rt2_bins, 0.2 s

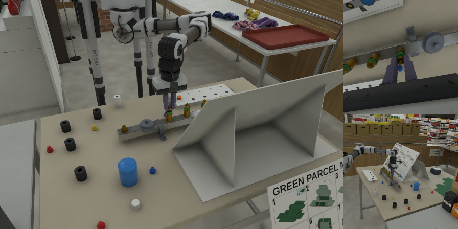R 726 25 964, 0 0 -100, -1 -100 0, 15. Base. Camera 1413 -265 1482, -73 32 -60, 39 92 2

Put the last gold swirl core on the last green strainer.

0 128 128 125 128 128 128 236 128 128 128
